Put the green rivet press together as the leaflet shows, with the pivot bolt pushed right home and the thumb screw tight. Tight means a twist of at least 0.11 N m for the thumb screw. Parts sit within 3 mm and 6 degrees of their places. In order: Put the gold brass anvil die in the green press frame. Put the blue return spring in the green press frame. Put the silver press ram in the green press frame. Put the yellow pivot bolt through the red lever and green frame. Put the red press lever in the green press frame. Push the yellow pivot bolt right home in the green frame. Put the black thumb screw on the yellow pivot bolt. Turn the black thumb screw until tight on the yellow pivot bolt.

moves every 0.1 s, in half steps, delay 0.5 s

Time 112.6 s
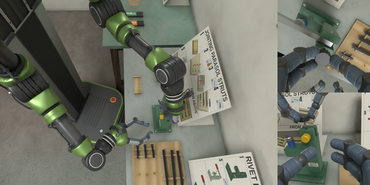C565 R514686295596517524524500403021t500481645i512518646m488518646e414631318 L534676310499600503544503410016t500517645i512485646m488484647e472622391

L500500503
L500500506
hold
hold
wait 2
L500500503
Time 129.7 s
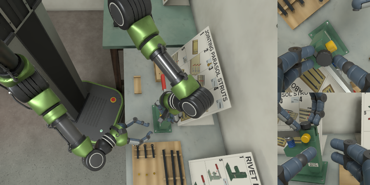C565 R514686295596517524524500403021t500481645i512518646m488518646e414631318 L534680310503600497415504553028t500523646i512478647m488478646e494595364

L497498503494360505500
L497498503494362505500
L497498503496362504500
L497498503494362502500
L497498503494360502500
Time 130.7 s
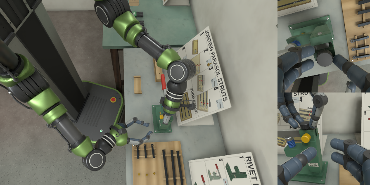C565 R514686295596517524524500403021t500481645i512518646m488518646e414631318 L534680311501600498483499401028t500523646i512478647m488478646e477620390

hold
hold
hold
L499498501500504500500t500495500i500505500m500504500
L499498501500510500500t500494500i500506500m500505500
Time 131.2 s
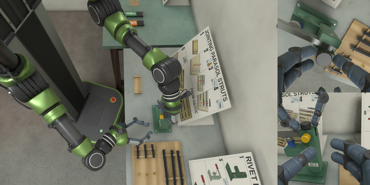C565 R514686295596517524524500403021t500481645i512518646m488518646e414631318 L534680311502600497543496410028t500523646i512478647m488478646e470624395

L500498503501526499500
L498498504501546499500t500500499i500506500m500505500
L498500504503580497500t500500499m500505500
L498500504503610497500t500494498i500503499m500502499
L499498501502630496500t500485496i500507497m500506498
L499498501500640497500t500478492i500511495m500510496
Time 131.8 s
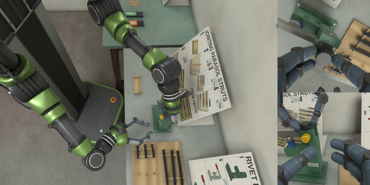C565 R514686295596517524524500403021t500481645i512518646m488518646e414631318 L534680310502600497541496409021t500520646i512482647m488481646e470624395

L499496501501644499500t500478491i500512495m500512495
L498496504503644497500i500513494m500513495
L498496504503644497500i500514494
L501496504503644497500
L501496504504644499500
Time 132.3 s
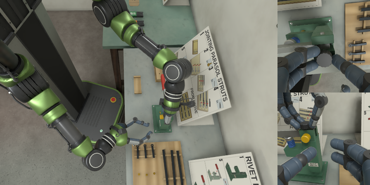C565 R514686295596517524524500403021t500481645i512518646m488518646e414631318 L534681311503600498478499402016t500519646i512486646m488485646e475622392

L501496504504644499500
L500496503504642496500
L500496503504642496500
L500496503506644495500
L500494503506644495500
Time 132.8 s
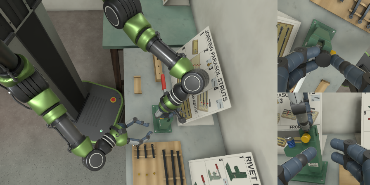C565 R514686295596517524524500403021t500481645i512518646m488518646e414631318 L534681310503600497406502467015t500517645i512486646m488486646e488611380

L500494503506644495500
L500496503505644493500
L500496503505644493500
L499496501503644492500
L499496501503644492500
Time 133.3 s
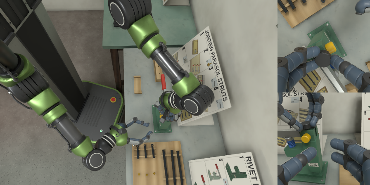C565 R514686295596517524524500403021t500481645i512518646m488518646e414631318 L534681311502600496422504562015t500517645i512486646m488485646e494596366

L499496501503644492500
L499496501503644492500
L499496501503646492500
L497496500503646492500
L496496501502646490500
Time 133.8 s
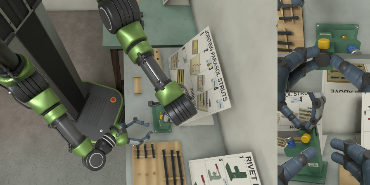C565 R514686295596517524524500403021t500481645i512518646m488518646e414631318 L534681311501600496510504599015t500517645i512486646m488485646e486601364

L496496501501644492500
L497494503501644492500
L497496503501642492500
L497494503499636493500
L497494503499598493500
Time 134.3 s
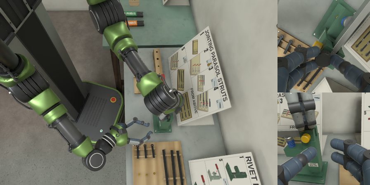C565 R514686295596517524524500403021t500481645i512518646m488518646e414631318 L534681311500600497590501544015t500517645i512486646m488485646e474615377

L499494501498556494500
hold
hold
L497494503497502500500
hold
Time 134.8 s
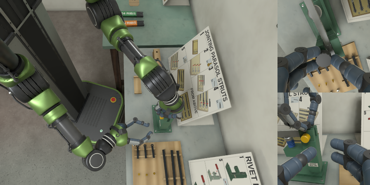C565 R514686295596517524524500403021t500481645i512518646m488518646e414631318 L534681311501600499586499449015t500518645i512487646m488486646e468623390

hold
hold
L497498503500500500500
hold
Li500512495m500513494
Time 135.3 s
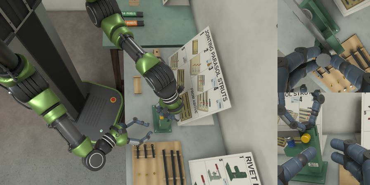C565 R514686295596517524524500403021t500481645i512518646m488518646e414631318 L534681311502600498577497436015t500518645i512487646m488486646e468624393

hold
L497496503499498499500t500487495i500508497m500508496
L497496503499494499500t500497499i500502499m500502499
L497494503497484500500t500501500i500499500m500499500
L497494503497460500500t500502500i500498500m500498500
L499496501499432501500t500503500i500496500m500497500
L499496501497402503500t500503499i500496500m500496500
L499498501497380503500
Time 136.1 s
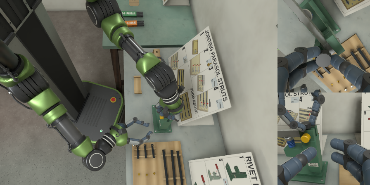C565 R514686295596517524524500403021t500481645i512518646m488518646e414631318 L534681311502600498577497436015t500518645i512486646m488486646e468624393

L501496501497368503500
L501498501499364501500
L503496500499362501500t500499500i500498500m500498500
L500496500499360501500i500497500
L500496500498360504500m500498501
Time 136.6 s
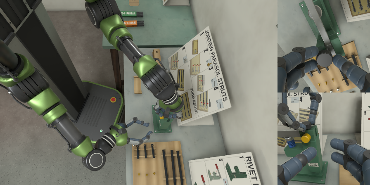C565 R514686295596517524524500403021t500481645i512518646m488518646e414631318 L534681311501600497593498463023t500523646i512483646m488483646e468623390

L500496503498362504500t500500501
L500496503498362504500
L500496503498362504500
L498496504500362506500
L500496506498362507500
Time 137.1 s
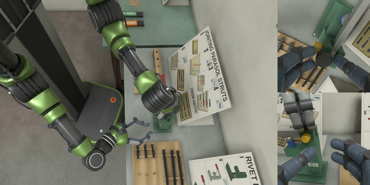C565 R514686295596517524524500403021t500481645i512518646m488518646e414631318 L534681311502600496584500554026t500523645i512480646m488480646e474615377

L500496506497362505500
L500496506497360505500
L500496506497360505500
L498496504495360507500
L498498504495362507500
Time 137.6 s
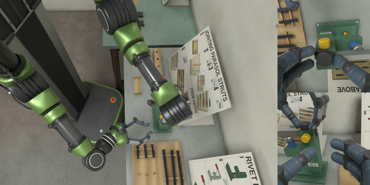C565 R514686295596517524524500403021t500481645i512518646m488518646e414631318 L534681310503600496502504600028t500523646i512478646m488478647e485601364

L498498504494362505500
L497498503494362505500
L497498503494360505500
L496498504494360505500
L496498504494360505500
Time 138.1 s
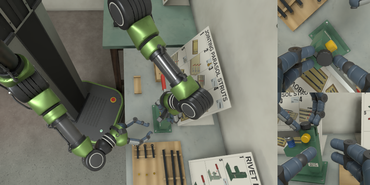C565 R514686295596517524524500403021t500481645i512518646m488518646e414631318 L534681310503600498418504557028t500523646i512478646m488478647e494595365

L497498503496360504500
L497498503496362504500
L497498503494362502500
L497498503494362502500
L499498501494360502500
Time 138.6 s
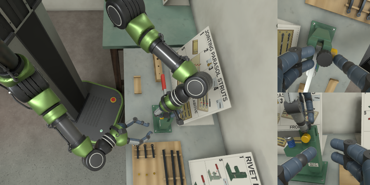C565 R514686295596517524524500403021t500481645i512518646m488518646e414631318 L534681311503600498407502464028t500523646i512478646m488478647e489610379

L497498500494370502500
L499498499494400500500
L499498499496434498500
L500498500497466497500
hold
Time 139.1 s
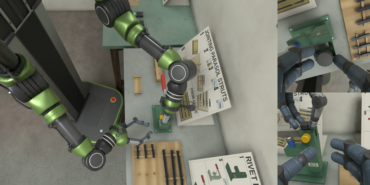C565 R514686295596517524524500403021t500481645i512518646m488518646e414631318 L534681311502600499478499403028t500523646i512478646m488478647e477621391

hold
hold
L499498501500500500500
Lt500497500i500501501m500502500
L499498501500502500500t500494500i500504501m500505500
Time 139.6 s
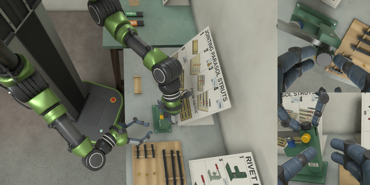C565 R514686295596517524524500403021t500481645i512518646m488518646e414631318 L534681311502600497542496409028t500523646i512478646m488478647e470624394

L497498503500506500500i500504500m500505500
L497498503500520500500t500494500i500506500m500506500
L497498503501538499500t500500499i500506500m500505500
L498500504503570497500t500495498i500503499m500503499
L498500504503602497500t500487495i500507497m500507497
L500498503503626497500t500479492i500511495m500511495
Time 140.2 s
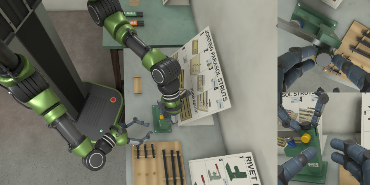C565 R514686295596517524524500403021t500481645i512518646m488518646e414631318 L534681311502600497544496410025t500521646i512479647m488480647e469624394

L500498503503638497500t500478490i500511495m500511495
L500498503501644499500i500512495m500512495
L500498503501644499500
L501496504501644499500t500480492
L501496504503644497500t500481492m500513495
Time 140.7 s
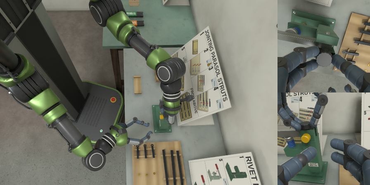C565 R514686295596517524524500403021t500481645i512518646m488518646e414631318 L534681311503600498512498401017t500520646i512485646m488486646e472623393

L501496504503644497500
L500496503504644499500
L500496503504644499500
L500496503506644498500
L500496503504644496500
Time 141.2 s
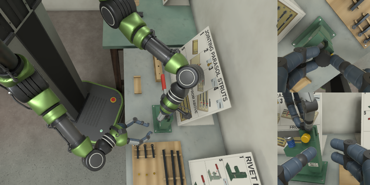C565 R514686295596517524524500403021t500481645i512518646m488518646e414631318 L534681310503600498424501435015t500517645i512485646m488485646e485615384

L500496503506644495500
L500496503506644495500
L501496501505644493500
L500496500505644493500
L499496501505644493500
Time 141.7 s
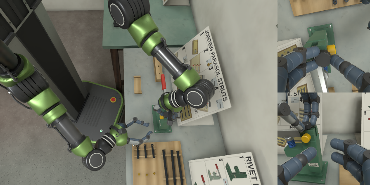C565 R514686295596517524524500403021t500481645i512518646m488518646e414631318 L534681311502600496405503530015t500517645i512485646m488485646e494599369

L499496501505644493500
L499496501505644493500
L499496501503644492500
L497496500503644492500
L497496500502644493500
